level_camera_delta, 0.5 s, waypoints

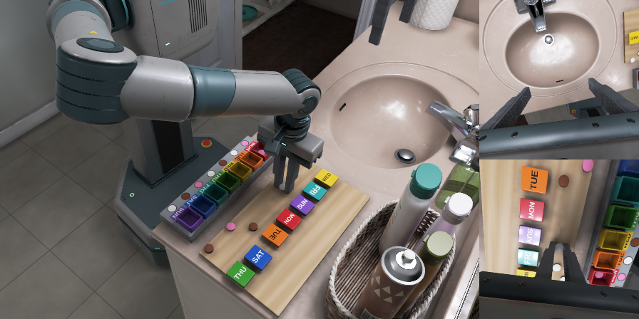R 97 702 560, 0 100 0, -78 0 63, 18. L 355 483 859, 0 100 0, -70 0 -71, 128. Camera 726, 0 74 67, 100 0 0

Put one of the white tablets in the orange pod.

R473450524500500500497 L500500500500500500500
